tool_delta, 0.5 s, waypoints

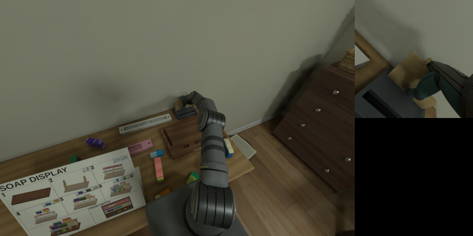R 35 709 758, -6 99 14, -40 -15 90, 21, tips 13 23 104, 20 56 106, 6 56 106. Base. Camera 735, 0 74 67, 100 0 0

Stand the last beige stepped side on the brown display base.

R500500500500500500479t499507500i500488499m500489499 B500500500
